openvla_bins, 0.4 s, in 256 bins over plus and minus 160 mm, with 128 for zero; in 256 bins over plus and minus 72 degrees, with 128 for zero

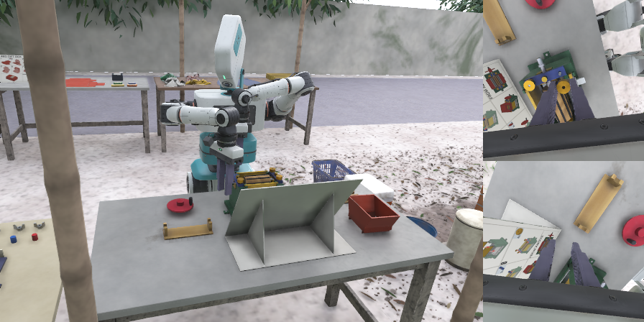R -59 98 1219, -6 93 37, -64 -32 70, 32. L -11 -4 1424, -4 92 38, -8 -39 92, 25. Base. Camera 748, 5 -93 -37

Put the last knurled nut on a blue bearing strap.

128 128 128 128 128 128 62 119 145 130 129 124 127 1 128 128 128
